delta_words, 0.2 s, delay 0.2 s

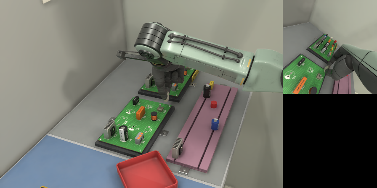R 42 530 789, 1 100 0, 43 0 90, 2, tips 20 41 148, 22 71 150, 8 53 76, -14 51 68. Base. Camera 603, -4 56 83, 100 7 0

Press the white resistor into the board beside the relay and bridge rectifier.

R left 58 down 6 away 1 tipaway 0 close 2t501511497i502489496m500501499r500500499 B500500500
